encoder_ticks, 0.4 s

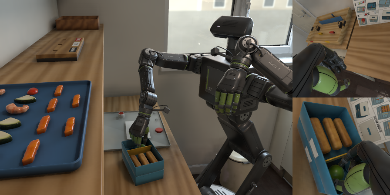R joints 102 16 -120 91 73 -38 53, 527 14 73, -5 -4 -100, 82 57 -6, 16, tips 15 24 125, 15 67 126, 6 44 69, -10 41 61, -22 40 55. L joints 115 70 -68 122 85 -115 69, 372 335 373, -1 0 -100, -90 -43 1, 18, tips 15 -30 125, 21 -63 125, 5 -63 125, -12 -63 122, -27 -66 109. Torso joints 448. Base. Camera 939 895 740, -40 -82 -40, -90 44 0
3213,2233,677,3086,2878,1611,2652,16,15,24,125,15,67,126,6,44,69,-10,41,61,-22,40,55,3359,2850,1274,3438,3011,742,2832,18,15,-30,125,21,-63,125,5,-63,125,-12,-63,122,-27,-66,109,448,0,0,2048

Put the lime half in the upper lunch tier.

3213,2232,677,3086,2879,1611,2652,21,15,23,125,15,72,126,6,44,69,-10,41,61,-21,40,55,3359,2850,1274,3437,3011,742,2832,18,15,-30,125,21,-63,125,5,-63,125,-12,-63,122,-27,-66,109,448,0,0,2048
